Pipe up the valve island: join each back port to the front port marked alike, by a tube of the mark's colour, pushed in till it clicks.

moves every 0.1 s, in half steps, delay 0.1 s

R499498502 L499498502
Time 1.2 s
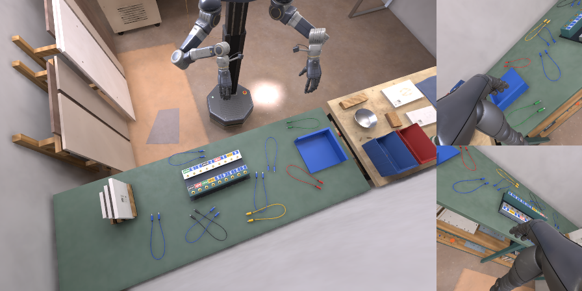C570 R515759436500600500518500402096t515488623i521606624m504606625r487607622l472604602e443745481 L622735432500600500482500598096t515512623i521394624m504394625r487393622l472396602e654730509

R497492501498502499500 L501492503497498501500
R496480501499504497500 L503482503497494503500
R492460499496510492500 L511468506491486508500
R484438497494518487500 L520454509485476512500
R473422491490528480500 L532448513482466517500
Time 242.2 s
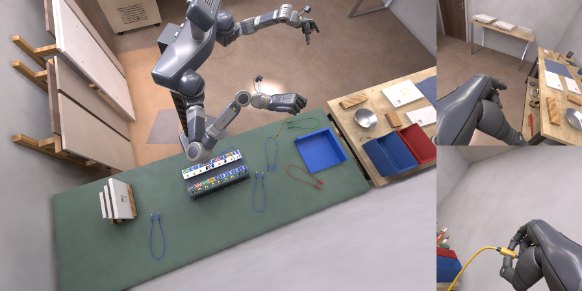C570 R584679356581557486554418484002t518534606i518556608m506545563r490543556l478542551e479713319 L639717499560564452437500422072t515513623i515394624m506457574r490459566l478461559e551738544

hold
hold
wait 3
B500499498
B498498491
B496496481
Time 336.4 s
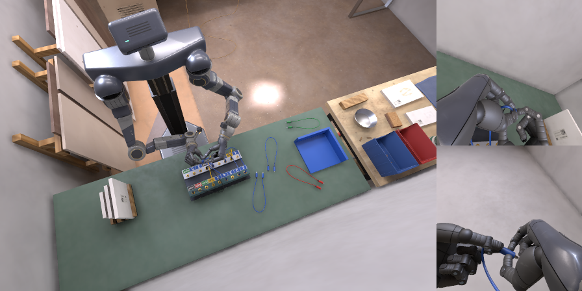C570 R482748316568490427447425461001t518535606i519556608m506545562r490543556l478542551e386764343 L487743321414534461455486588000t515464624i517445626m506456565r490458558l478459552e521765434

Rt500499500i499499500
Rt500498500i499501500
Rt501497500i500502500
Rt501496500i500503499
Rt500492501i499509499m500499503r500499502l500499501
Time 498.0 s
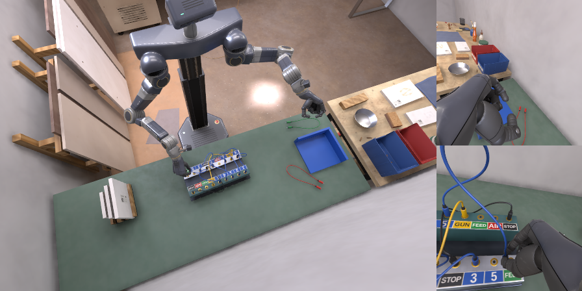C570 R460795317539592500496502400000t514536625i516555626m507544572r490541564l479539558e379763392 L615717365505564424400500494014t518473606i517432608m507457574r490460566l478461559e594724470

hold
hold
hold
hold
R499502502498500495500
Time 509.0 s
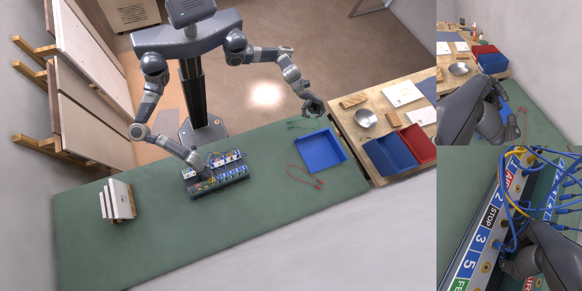C570 R475810314463588472591540505007t515531625i515562625m506544574r490540566l479539560e400736354 L615717365505564424400500494014t518473606i517432608m507457574r490460566l478461559e594724470

hold
hold
hold
hold
hold
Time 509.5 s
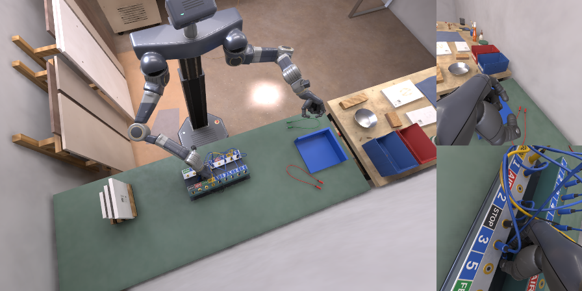C570 R475810314463589472592540505007t515531625i515562625m506544574r490540566l479539560e400737354 L615717365505564424400500494014t518473606i517432608m507457574r490460566l478461559e594724470

R497502505503492504500t500506500i500496501
R498504508504488505500i500496500e517490491
R499504506503492502500t500506500i501494500
R498502503502496501500t501504499i501495499
Rt501508497i502491497m500500498r500500498l500500498
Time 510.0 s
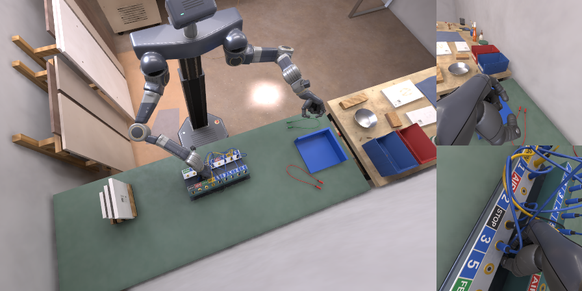C570 R475811315463589472590542512000t515537625i516558626m506544574r490540566l479539560e401736353 L615717365505564424400500494014t518473606i517432608m507457574r490460566l478461559e594724470

Rt501509497i501491497m500500497r500500497
Rt501510497i501491497m500500497l501500497
Rt501511497i501490497m500500497r500500497
Rt501512496i502489496m500500497r500500497l501501498
Rt501512496i502488496m500500497l500500498
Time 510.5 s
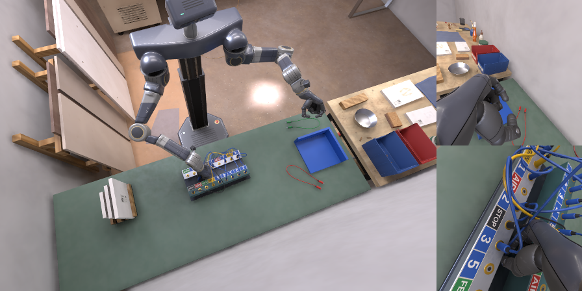C570 R475811315463589472590542512000t515538624i516556625m507544570r491540562l479539556e401736353 L615717365505564424400500494014t518473606i517432608m507457574r490460566l478461559e594724470

Rm500500497r499500497l500500498
Rt502511496i502489496m500500497l500500498
Rt501510497i501490497m500500497r500500497l500501498
Rt501509497i501492497m500500497r500501497l500501498
Rt501508498m500500497l500501498
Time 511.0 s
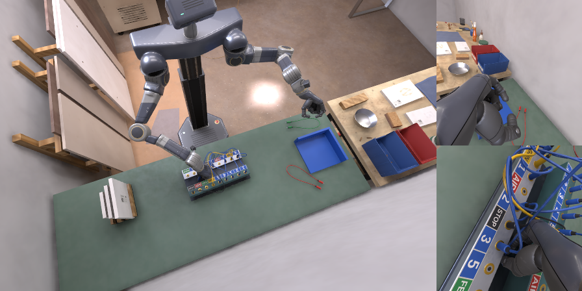C570 R475811315463589472590542512000t515538624i516556626m507544566r490540559l479540553e401736353 L615717365505564424400500494014t518473606i517432608m507457574r490460566l478461559e594724470

R496498500t501507498i501494498r500501499l500501499
R497494498t501506498m500500501r500501500
R496490495r500501501l500500501
R496486495500500500500i501494498
R492482493505506496500m500500501r500500501
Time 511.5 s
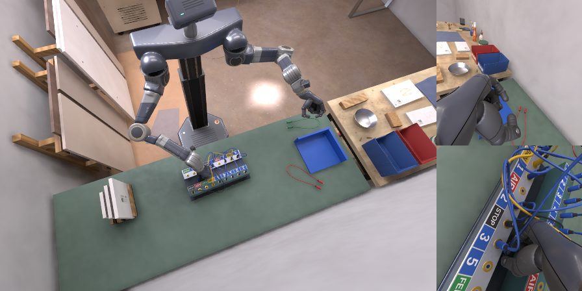C570 R475809314463589472590542512000t515538624i516556626m507544565r490542558l478541553e401735353 L615717365505564424400500494014t518473606i517432608m507457574r490460566l478461559e594724470

R490480492510510490500t501508498i501493498
R489480491516514488500t501509497i501492497
R488482493519516486500t501510497i501491497m500500498r499501499l501500499
R488482493519516486500t501509497i501492497
R488480493519516486500t501508498
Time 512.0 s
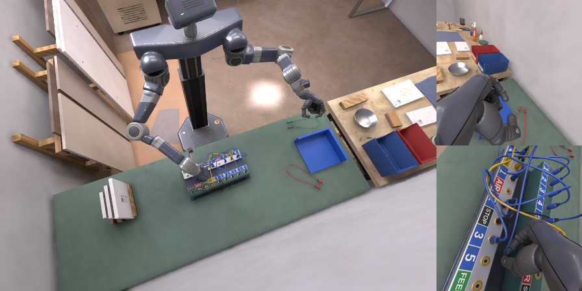C570 R473804313471595490595530506000t515538624i516556625m507544564r490542558l479541552e398736355 L615717365505564424400500494014t518473606i517432608m507457574r490460566l478461559e594724470

R488480493519516486500
R488482493519516486500
R487484495519516486500i501493498
R484488496519516486500t501507498i501494498m500500501
R481490496519516486500t501505498i501495498m500500502r500500501l500500501e494504506
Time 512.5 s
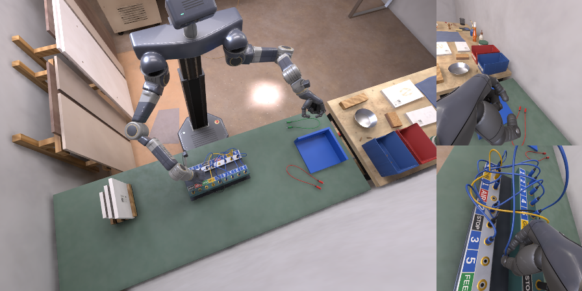C570 R470799312484598512599516495000t515538625i516556626m507544564r490542557l479541552e396738357 L615717365505564424400500494014t518473606i517432608m507457574r490460566l478461559e594724470

R483490497520516484500i501496499m500500503r500499502l500500502e494504506
R483490497520516484500t501504499m500500503r500499503l500499503
R483492497519516486500t501507498i501494498
R483492497519516486500t501511497i501489496r501500500l501500500
R482492499517516486500t501510497i501491497m500500498r500501498l501501498
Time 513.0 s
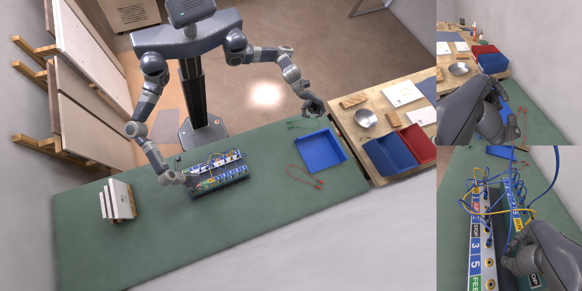C570 R467796311502595532598504481000t514538624i516556625m507544568r490541560l478540555e394741359 L615717365505564424400500494014t518473606i517432608m507457574r490460566l478461559e593724470

R484494505513512489500t501509497m500500497
R485498510511508492500t501507498i501493498r500501498l500501498
R488500514t501506498i501494498m500500499r500500499
R490502513t501505499i501495499m500500501r500499500l500500501
Rt501504499i501496499m500500502r500499502l501499502
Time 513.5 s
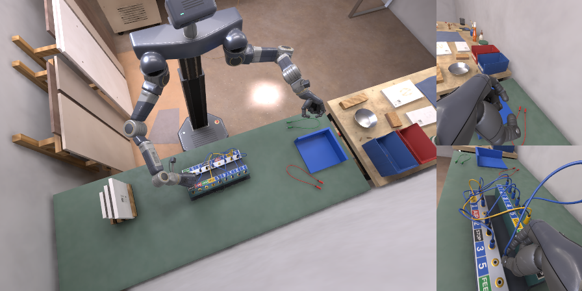C570 R464795314510592539597500475000t514538624i516556626m507544565r490542558l478541552e391743362 L615717365505564424400500494014t518473606i517432608m507457574r490460566l478461559e593724470

Rm500499503r500499503l501499503
R499500502t501504499m499499503
Ri500497499m499500503r500500502l500499502
Rt501503499m500500503r500500502l500499502
hold
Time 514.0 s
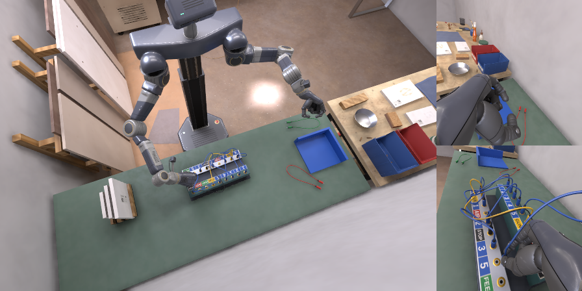C570 R464796314510592539597500475000t514538625i516556626m506544569r490541561l479540556e391744362 L615717365505564424400500494014t518473606i517432608m507457574r490460566l478461559e593724470

Rm500500502r500499502
Rl500500501
hold
Rm500500501
R497500501501502498500
R498502503503502495500
R498504508506500490500r500500501
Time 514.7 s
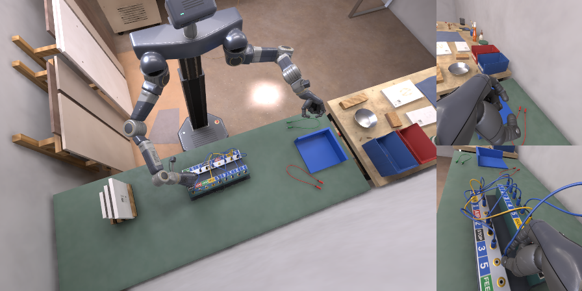C570 R464796314510591539597500475000t514537625i516556626m506544572r490540564l478539558e391744362 L615717365505564424400500494014t518473606i517432608m507457574r490460566l478461559e593724470

R499506511510500487500
R498508512510500487500
R499508511505498491500
R499506506502500497500
hold
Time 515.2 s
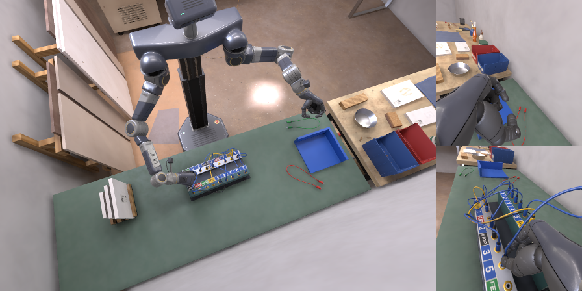C570 R465797317519587545596492475000t514537625i516556626m506544572r490540564l478539558e392748364 L615717365505564424400500494014t518473606i517432608m507457574r490460566l478461559e593724470

hold
hold
hold
hold
R497502501
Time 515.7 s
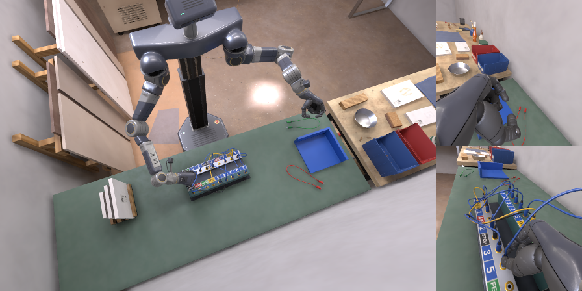C570 R465797317519587545596492474000t514537625i516556626m506544572r490540564l478539558e392748364 L615717365505564424400500494014t518473606i517432608m507457574r490460566l478461559e593724470

R497504501
R497506501
R497508501
R497510501
R497512501497500501500
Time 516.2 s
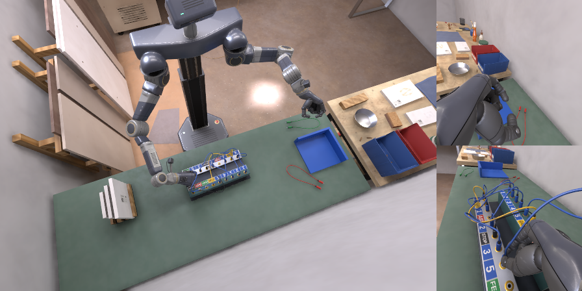C570 R465799317519587545596492474000t515538624i516556626m506544572r490540564l478539558e392748364 L615717365505564424400500494014t518473606i517432608m507457574r490460566l478461559e593724470

R496512503491500504500e492498502
R497510505482500508500e479496509
R496508507475500511500
R496508507473500512500t499504499i501495498m500500499r500500499
R498510508474502513500t499505499i501494498m500500498r500501498l501500499
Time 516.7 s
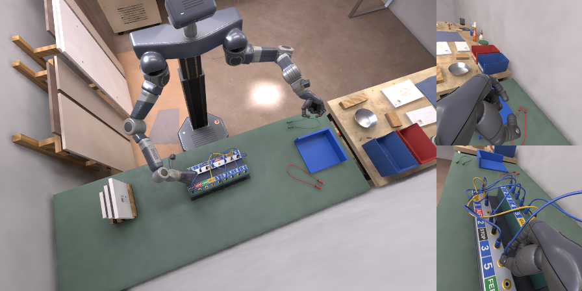C570 R465799317514594532597494475000t517538624i516557626m506544572r490540564l478539558e388748366 L615717366505564424400500494014t518473606i517432608m507457574r490460566l478461559e593724470

R497512505482502508500i501493498m500500497l501501498
R496516503491500504500t499508498i501491498m500500497r500500497
R495516502i501491497m500500497r500500497l500501498
Rm500500497l500500498
Rt499506498i502492497r500501498l500500498
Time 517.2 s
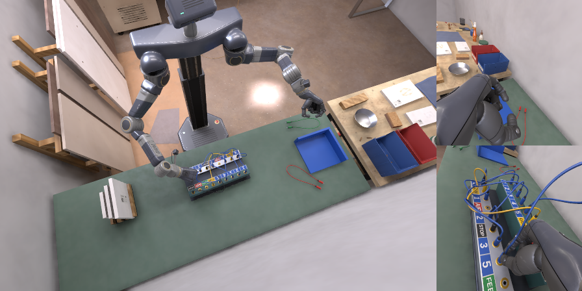C570 R465800318510597521597496475000t517539624i516557626m506544568r490541560l479540555e385748369 L615717366505564424400500494014t518473606i517432608m507457574r490460566l478461559e594724470

Rt499504499i501493498
Ri501494499m500500501r499501500
Rt498503499r499500501l500500501
Rt498502499i500495498m500500502r500500502l500500502
R495510502m500500502r500499502
R495508502i500495499m500500502r500499502l501499502
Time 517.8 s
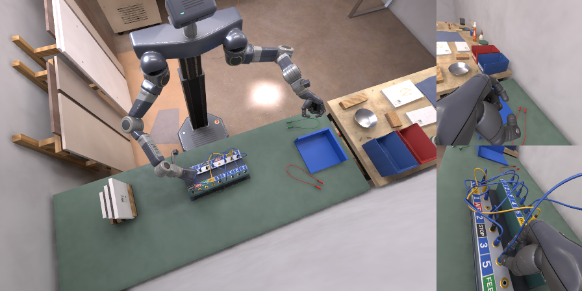C570 R465800318510597521597496475000t517539624i516557626m506544568r490541561l478540555e384748369 L615717366505564424400500494014t518473606i517432608m507457574r490460566l478461559e594724470

R495504502t499504499i501494498m500500502
R495500502t499508498i502490497m500500501
Rm500500498r500501498l500501499
Rm500500497l500501498
Rt499506498i501493498m500500497r500501497
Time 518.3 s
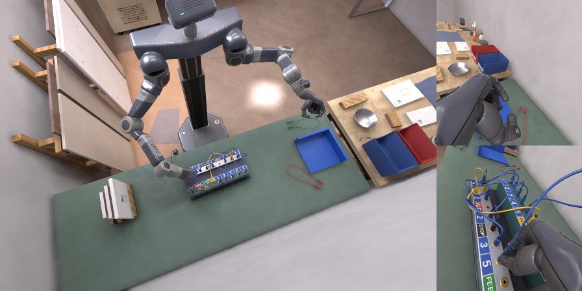C570 R465800318509597521597497475000t516539625i516557626m506544569r490541561l479540556e384748369 L615717365505564424400500494014t518473606i517432608m507457574r490460566l478461559e594724470

Rt499505498i500494498r500500499
Rt499504499
Rt499501499i500497499m500500502r500500502l500500501
Rt499495500i500503500m500500505r500500503l500500502
Rt499491500i499508500m500500505r500500504
Rt499491500i499508499m500500505l500500502
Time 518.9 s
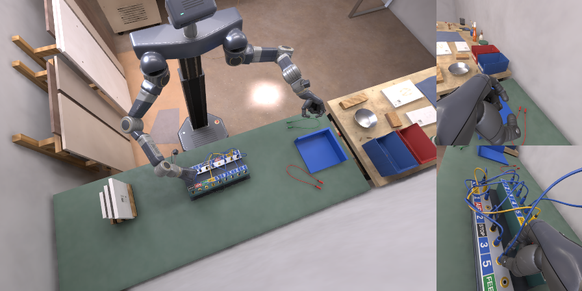C570 R465800318509597521597497475000t516537624i516557626m506544569r490541561l478540555e384748369 L615717365505564424400500494014t518473606i517432608m507457574r490460566l478461559e594724470

Ri499507499m500500502r500500502l500500502
Ri500503500m500500502r500500502
Ri500501500
Rr500499501l501500501
Rr500499501
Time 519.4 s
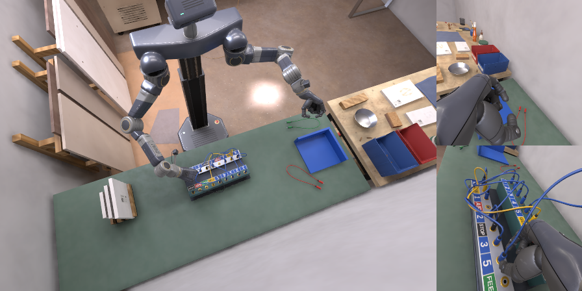C570 R465800318509597521597497475011t515528624i515565625m507544574r490541565l478540558e384748369 L615717365505564424400500494014t518473606i517432608m507457574r490460566l478461559e593724470

hold
Rl500499501
Rt500501500
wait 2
R498500503496500503500
R499500506494500506500
R501498507494500506500
R501498507495500504500
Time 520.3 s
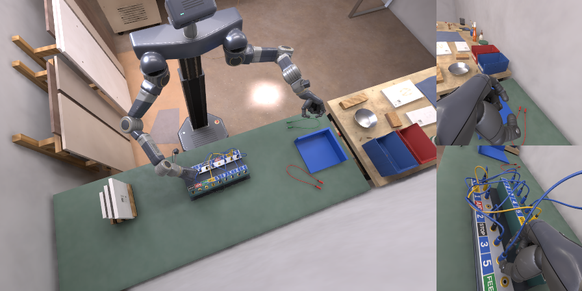C570 R465800318507598519597498475010t515529624i515565625m507544574r490540566l478539560e384748369 L615717365505564424400500494014t518473606i517432608m507457574r490460566l478461559e593724470

R498500503496500503500
hold
hold
hold
hold
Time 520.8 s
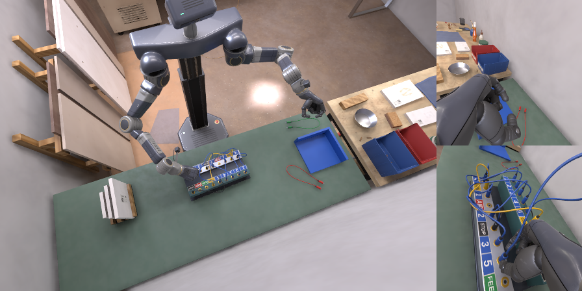C570 R465800319504599517597500475010t515529624i515565625m507544574r490540566l478539560e383747370 L615717365505564424400500494014t518473606i517432608m507457574r490460566l478461559e593724470

hold
hold
hold
R499500502t500501500
R502500501t500505500i500497500
hold
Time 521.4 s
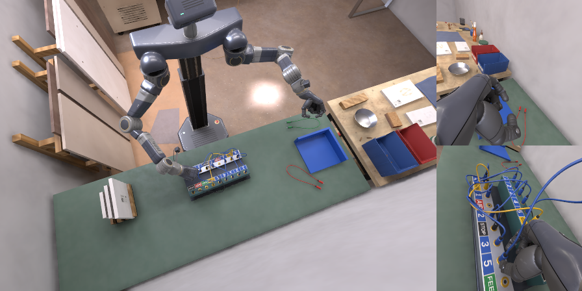C570 R465800319504599517597500475010t515529624i515565625m507544574r490540566l478539560e383747370 L615717365505564424400500494014t518473606i517432608m507457574r490460566l478461559e593724470

Rt500504500i500496500
Rt500504500i500496500
Rt500504500i500496500
Rt500504500i500496500
Ri500496500
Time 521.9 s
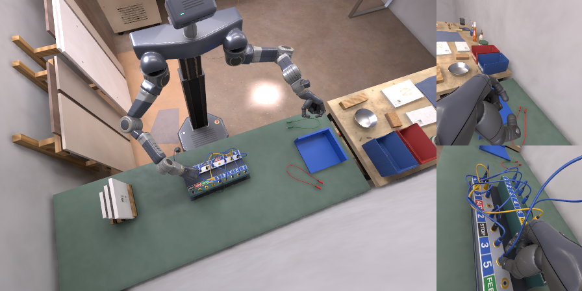C570 R466799319504599517597500475000t515536624i516559625m507544574r490540566l478539560e383747369 L615717365505564424400500494014t518473606i517432608m507457574r490460566l478461559e593724470

Rt500502499i500498499
Rt500508498i501493498m500500498r500500498l501500498
Rt501510497i502491497m500500497r500500497
Rt501511497i502490497l501500497
Rt501511496i502489496m500500497r500500497
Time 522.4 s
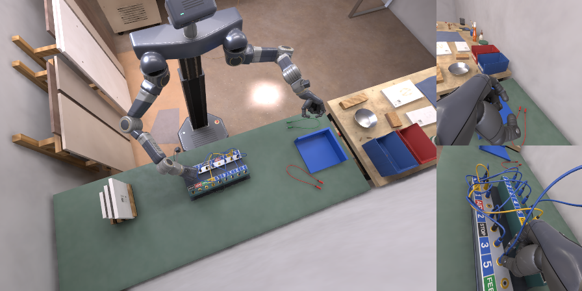C570 R466799319504599517597500475000t515539624i516557625m507544572r490540564l479539558e383747369 L615717365505564424400500494014t518473606i517432608m507457574r490460566l478461559e593724470

Rt501512496i501488496m500500497r500500497l500500498
Rm500500497r500500497l500500498
R494502499503500495500i502488496m500500497r500500497l500501498
R490506497505500491500
R490512497505500491500t501513496m500500497r500501497l501501498
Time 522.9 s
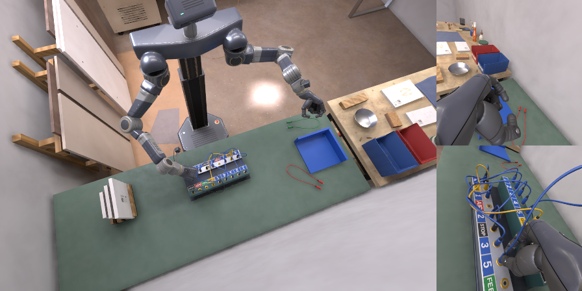C570 R465799318507598518597498475000t515539624i516557625m507544568r490540560l479540554e383748370 L615717365505564424400500494014t518473606i517432608m507457574r490460566l478461559e593724470

R490518497504500493500
R491524500m500500497r500501498l500501498
R493528501e505504498
Rt500508497i501491497m500501498r499501499e504502497
Rt500506498i501493498m499500500r499502500
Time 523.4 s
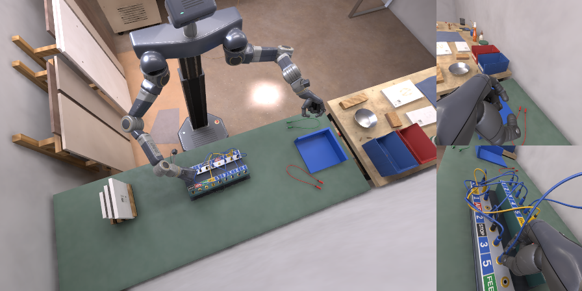C570 R465800318512597520597493475000t516540624i516557625m507544565r491541558l479541552e384749371 L615717366505564424400500494014t518473606i517432608m507457574r490460566l478461559e593724470

Rm500500502r500501501l500500501
hold
Rr500499502l500499502
hold
R495526504
R495530504m500499501
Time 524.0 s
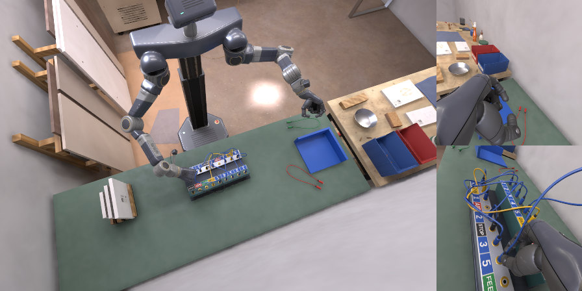C570 R465800317512597520597493475000t516540624i517558625m507544566r490541559l478540554e384749370 L615717366505564424400500494014t518473606i517432608m507457574r490460566l478461559e594724470

R493534505
R493540505
R494536503
R495528504
R495518504
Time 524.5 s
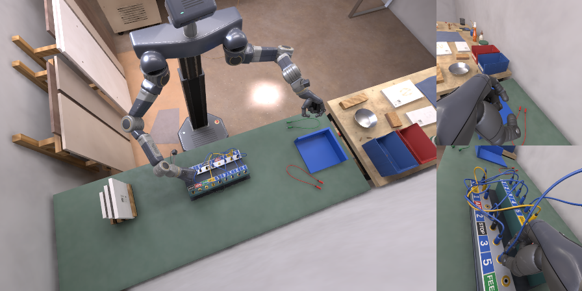C570 R464802318513597520596493475000t517540624i517558626m507544567r490541560l478540554e384750371 L615717366505564423400500494014t518473606i517432608m507457574r490460566l478461559e594724470

R498506503
R498496503
R498494503
hold
Rt500509497i501490497
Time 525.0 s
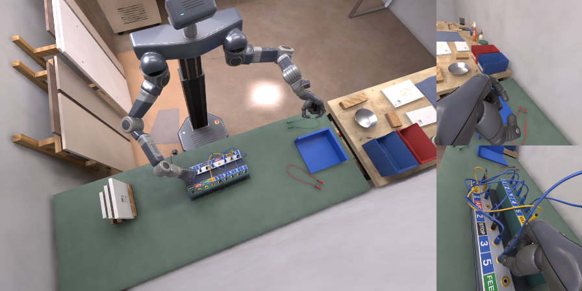C570 R465801318511597520597495475000t516539624i516558626m507544567r490541560l478540554e384750371 L615717365505564424400500494014t518473606i517432608m507457574r490460566l478461559e594724470

Rt500510497i501489496m500501499r500501499l501501499
Rt501511497i502488496m500501498r500501498
Rt501512496i502487495l500501498
Rt501511496i502488496m500500497r500501498
R499496502t501509497i501490497m500500498r500501498l500500498
Rt501507498i501492498l500500499
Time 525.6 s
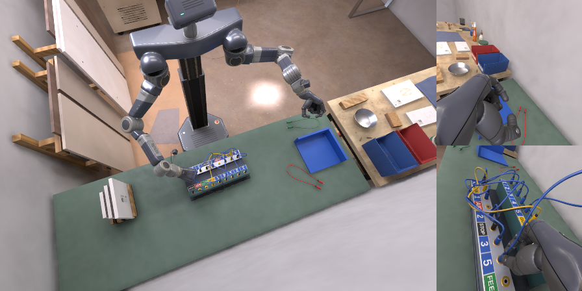C570 R465801318511597520597495475000t515540624i516558626m507545564r490542557l478541552e384749371 L615717365505564424400500494014t518473606i517432608m507457574r490460566l478461559e594724470

Rt501506498i501493498r499500500l501500500
Rt501505499i501494498m500500502r500499502l501500502
Rt501505499m500500503r500499503l501499503
Rt501503499i501496499m500499503l500500501 L502498505
R496500503t501497499i500502499m500498504r500500503l500500502 L510496510503504499500
Rt500490500i499508500m499500503r500500504l500500502 L526498519507512495500
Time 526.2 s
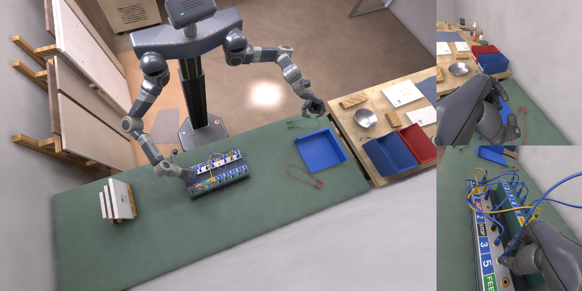C570 R465800318511597520597494475000t515538625i516558626m507543567r490542560l478541554e384749371 L617717366504565424400501496014t518473606i517432608m507457574r490460566l478461559e593724471

Rt500488500i499510500m499500503r500501504l501497504 L544504529515522490500
Rt500490500i499509500m500500502r500500502l501498504 L557514537521532487500e490494543
Ri499504500m500500502r500500502 L567528540526540482500e489496540
R497498498i500501500m500500502 L567542540527544481500e491502529
R497492494m500500502r500499501l500500501e501488489 L562552537530546480500
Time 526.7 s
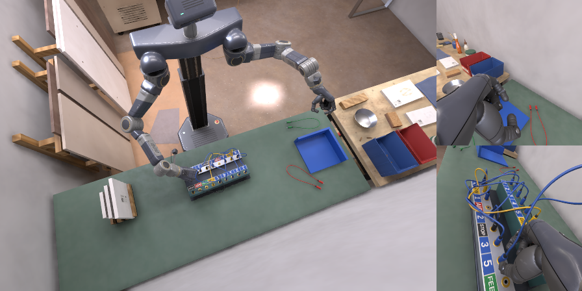C570 R465800318511597520597494475014t515526624i515567625m506543571r490542564l479539558e384749371 L631722375493578438403510524014t518473606i517432608m507457574r490460566l478461559e591723480

R495480488m500500502r500499501l500500501 L557558534531548478500
R493464484m500500502 L550564530531548478500
R493444484501502498500m500500502r500499501 L541572525531548478500
R492424489500506496500e489468487 L536578522531548478500
R490412492501514494500e478466495 L530582519531548478500
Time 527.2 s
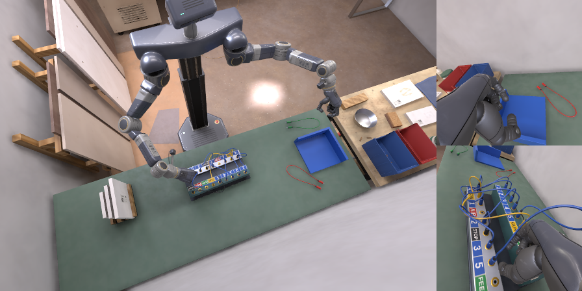C570 R464790314512597520596494474014t515526624i515567626m506543574r490541565l479539559e383745368 L646741384487594467427513567014t518473606i517432608m507457574r490460566l478461559e591725479

R487408495503526490500e471472507 L523586515531548478500
R483410497505536487500e464480519 L515586510528544479500
R479416497505546482500e461488529 L508582507524538481500
R476424494506550481500e463494534 L502568505518528487500
R473430492506552481500e465492533 L500546504512518491500
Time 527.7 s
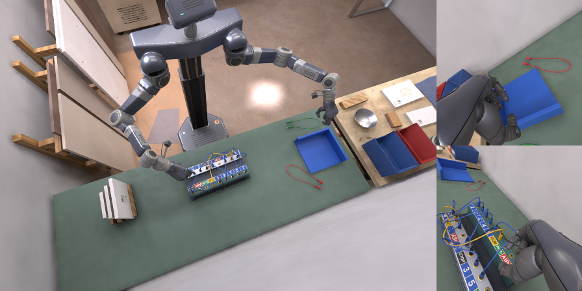C570 R461765312529594517581484444014t515526624i515567626m507543574r490540566l479539559e373739372 L652765388497600496461502592014t518473606i517432608m507457574r490460566l478461559e593727471

R470434492506552481500e467490534 L499524502506508494500
R468434491506552481500e468486533 L497508501
R465436489506552481500e473484528
R461440488506552481500e474482527 L495500502500500500500
R458442486506552481500e478480522
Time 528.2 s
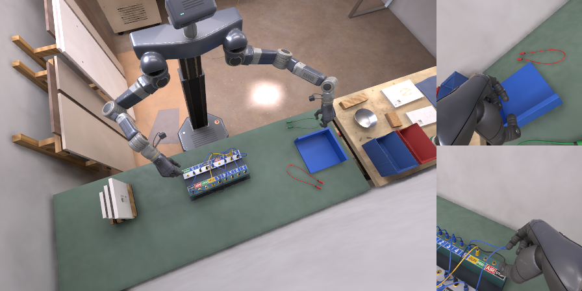C570 R453746309551586501541477412014t515526624i515567626m507543574r490540566l479539559e364736383 L653770388500600500467500594014t518473606i517432608m507457574r490460566l478461559e593729468

R454444484506552481500e480480519 L497498501
R452446483506552481500
R451450482506552481500
R449452481506552481500
R444456481507552479500
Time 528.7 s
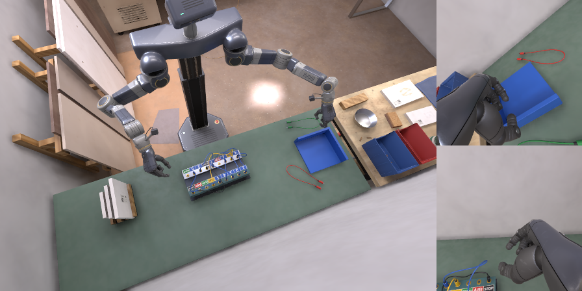C570 R440729302560576475484480403014t515526624i515567626m507543574r490540566l479539559e359731388 L653770388499600500467500594014t518473606i517432608m507457574r490460566l478461559e593729468

R443460480506552481500e500482488
R444464478506552481500e501476482
R443466475506552481500e504476477
R439472473506550481500e507478474
R439478473505546482500e506478476
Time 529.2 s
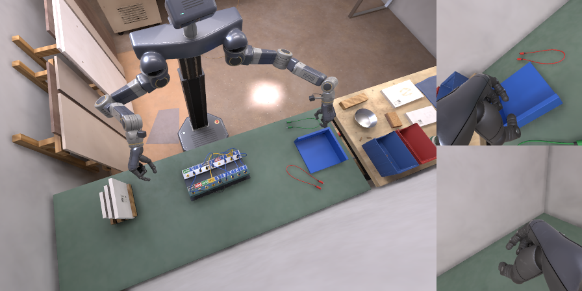C570 R426720295556568452441492420014t515526624i515567626m507543574r490540566l479539559e359727386 L653770388499600500467500594014t518473606i517432608m507457574r490460566l478461559e593729468

R443488475503538486500
R452496480503528490500
R464502487503516495500
R479504493
R489504499500502500500
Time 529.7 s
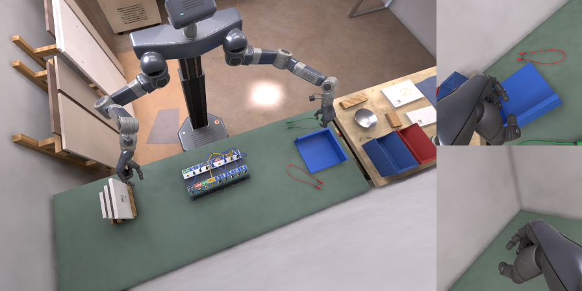C570 R414717289548564440421501438014t515526624i515567626m507543574r490540566l479539559e360725383 L653770388499600500467500594014t518473606i517432608m507457574r490460566l478461559e593729468

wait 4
R497502501
hold
hold
hold
B499502498
